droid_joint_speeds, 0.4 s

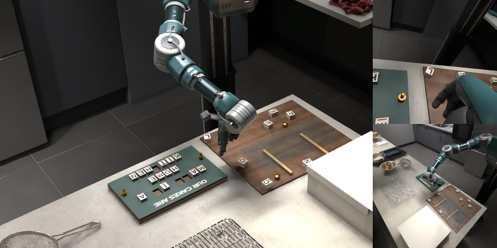R joints 71 27 -93 55 101 -105 -131, 515 -203 94, -6 -22 -97, -96 27 0, 24, tips 15 19 124, 15 74 126, 6 44 74, -10 40 66, -22 39 60. Torso joints 889. Base. Camera 1990 -693 1268, -80 21 -57, 30 95 -7

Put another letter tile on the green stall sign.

[0.07, -0.36, -0.24, 0.15, -0.38, -0.10, -0.48, 0.74, 0.000, 0.000, 0.000, 0.000, 0.000, 0.000, 0.000, 0.000, 0.000, 0.000, 0.000, 0.000, 0.000, 0.000, 0.000, -0.001, 0.000, 0.000, 0.000]
